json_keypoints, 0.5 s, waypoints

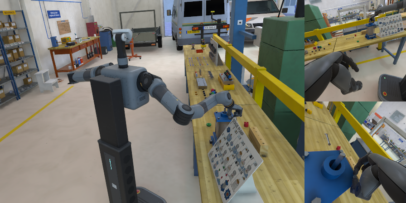R 442 -586 222, 6 -3 -100, 91 -41 6, 1, tips 17 33 107, 25 57 108, 6 44 69, -13 40 61. L 334 381 284, -33 -27 -91, -65 76 0, 15, tips 17 -24 124, 25 -69 125, 6 -44 75, -13 -40 67. Base. Camera -907 -1045 933, 70 60 -38, 63 -77 -7
{"right": {"points": [435.1, -582.7, 341.4, 432.7, -581.9, 221.0, 451.5, -590.4, 222.3], "thumb": [17.4, 33.2, 107.5], "index": [24.8, 56.7, 108.1], "middle": [5.6, 44.0, 69.4], "ring": [-13.2, 40.2, 61.3]}, "left": {"points": [373.2, 413.9, 392.3, 322.6, 394.8, 283.7, 345.6, 367.8, 283.6], "thumb": [16.6, -24.3, 123.5], "index": [25.5, -68.6, 125.3], "middle": [5.6, -43.8, 74.8], "ring": [-13.1, -40.1, 67.2]}, "base": [0.0, 0.0, 0.000]}

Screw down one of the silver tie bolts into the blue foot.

{"right": {"points": [434.3, -577.7, 342.4, 431.5, -574.6, 221.8, 446.6, -595.1, 223.6], "thumb": [17.0, 30.0, 107.5], "index": [24.9, 60.1, 108.0], "middle": [5.6, 44.0, 71.4], "ring": [-13.2, 40.2, 63.3]}, "left": {"points": [373.7, 413.9, 391.9, 323.0, 394.8, 283.3, 346.1, 367.6, 283.2], "thumb": [16.7, -24.3, 123.5], "index": [25.1, -68.7, 125.3], "middle": [5.6, -43.3, 75.0], "ring": [-13.1, -39.9, 67.3]}}
